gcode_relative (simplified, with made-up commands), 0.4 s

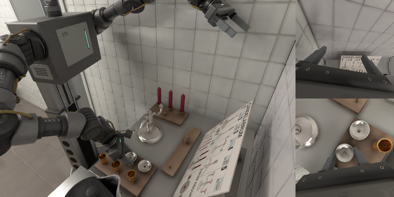R 490 -280 906, 40 21 -89, 46 -89 0, 54. L 845 3 1371, 75 -40 -53, -46 -89 2, 110. Camera 742 -690 1507, -29 79 -54, 95 31 -5

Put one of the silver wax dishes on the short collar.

T1 G91 G1 X0.6 Y2.4 Z47.8 A0.0 B0.0 C-0.5 S49.5
